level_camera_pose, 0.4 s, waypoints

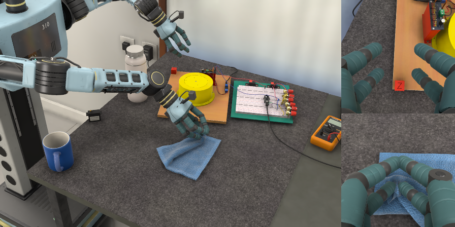R 97 832 1009, 70 65 -31, -40 0 -92, 0, tips 19 -3 131, 19 6 133, -19 7 131, -19 -10 131. L 48 751 1417, 62 78 -9, -13 0 -99, 37, tips 19 26 131, 19 -27 131, -19 -27 131, -19 26 131. Camera 1627, 0 60 80, 100 0 0
R524708502570565469460500408000t500500500i500500500m500500500r500500500 L512688604562578491487500401037t500500500i500500500m500500500r500500500

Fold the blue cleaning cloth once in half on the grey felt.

R525708502570564469460500408000t500514490i500474482m500477484r500526483 L512688604563578491486500401037i500500499m500500499r500500499
